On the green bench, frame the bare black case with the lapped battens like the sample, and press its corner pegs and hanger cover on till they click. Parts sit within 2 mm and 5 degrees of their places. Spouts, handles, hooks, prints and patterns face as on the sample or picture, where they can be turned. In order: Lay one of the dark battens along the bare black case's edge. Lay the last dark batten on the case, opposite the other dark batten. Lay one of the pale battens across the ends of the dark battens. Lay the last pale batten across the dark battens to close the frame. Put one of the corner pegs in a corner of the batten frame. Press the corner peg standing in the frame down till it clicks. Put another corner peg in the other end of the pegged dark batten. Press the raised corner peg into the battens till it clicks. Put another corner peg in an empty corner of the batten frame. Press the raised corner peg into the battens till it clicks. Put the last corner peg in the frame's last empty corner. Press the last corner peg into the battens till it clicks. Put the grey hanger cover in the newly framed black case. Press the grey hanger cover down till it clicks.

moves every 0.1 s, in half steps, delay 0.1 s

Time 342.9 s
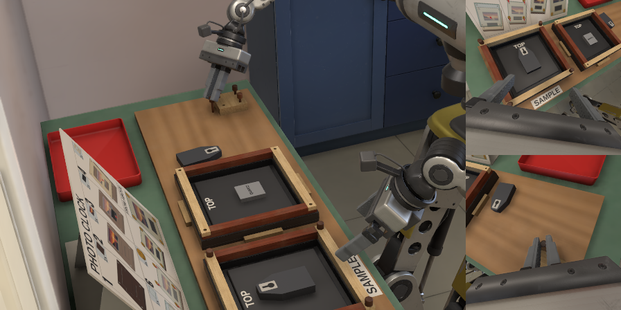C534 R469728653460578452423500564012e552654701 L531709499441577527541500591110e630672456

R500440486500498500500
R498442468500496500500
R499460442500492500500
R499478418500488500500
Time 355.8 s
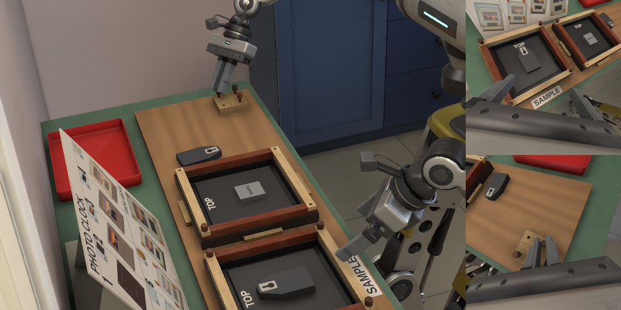C534 R473729664460578452423499563012e559655702 L531709499441577527541500591110e630672456

R502468500
R502450498
R504442488500496500500e518506502
R508442474500492500500
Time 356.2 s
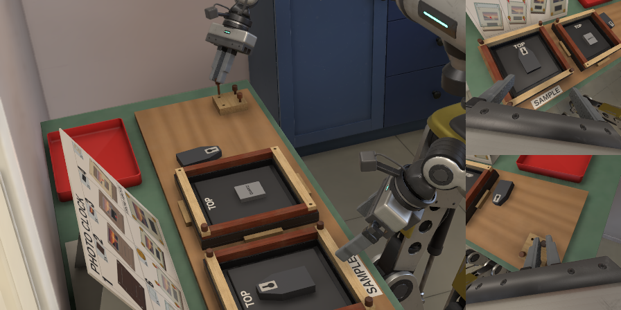C534 R473721664460578452422499563012e562655703 L531709499441577527541500591110e630672456

R515456452500484500500
R525476428500478498500
R531490410498472500500
R535498402498468500500
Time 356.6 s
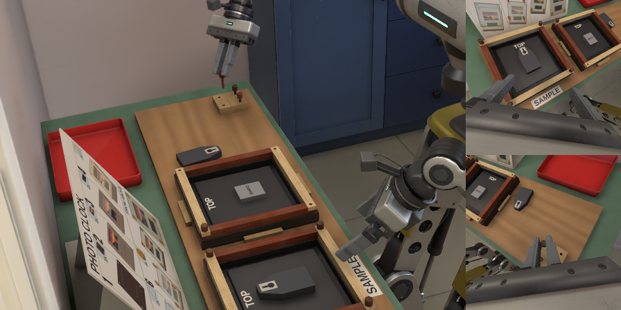C534 R477712651467578447415500552012e563655703 L531709499441577527541500591110e630672456

R535502398500468500500
R535502398500468500500
R535500400500468500500
R535500400500468500500
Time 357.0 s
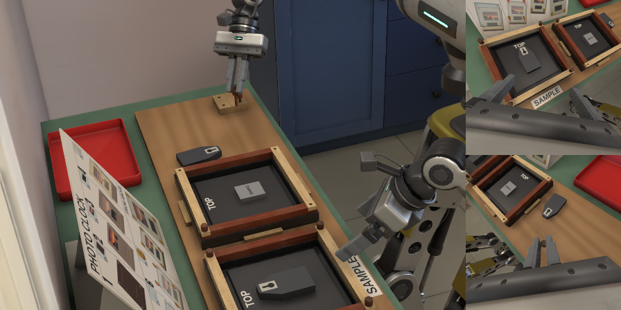C534 R485713629481578440404500530012e555653702 L531709499441577527541500591110e630672456

R537500400500466498500
R535500400500468498500
R535500402498468500500
R537500402498468500500e425488455 Le500500500
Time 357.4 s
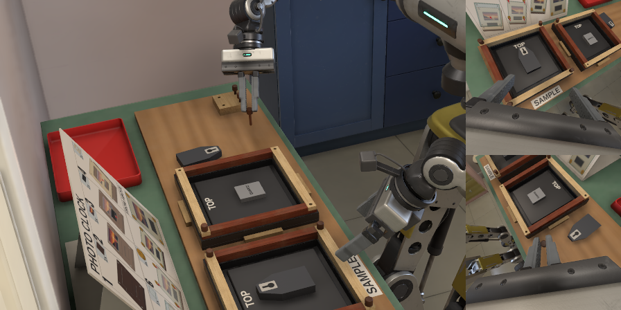C534 R493713607497578438400500505012e540651696 L531709499441577527541500591110e630672456

R537500402500468500500e419484443
R535500402500468500500e419488435
R535502404500468500500e423492427
R535500404500468500500e429496423
